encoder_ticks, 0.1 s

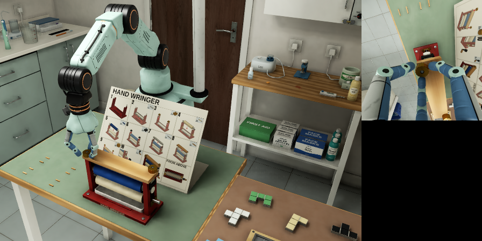R joints -13 40 67 -1 67 -123, 596 135 179, -1 0 -100, -72 69 1, 34, tips 0 -25 146, 22 12 147, -21 13 147. Torso joints 301. Base. Camera 1246 833 816, -76 -41 -50, -48 88 1
1904,2505,2809,2034,2816,646,34,0,-25,146,22,12,147,-21,13,147,301,0,0,2048

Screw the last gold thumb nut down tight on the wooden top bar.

1904,2505,2807,2033,2816,554,23,0,-20,146,17,9,147,-16,10,147,301,0,0,2048
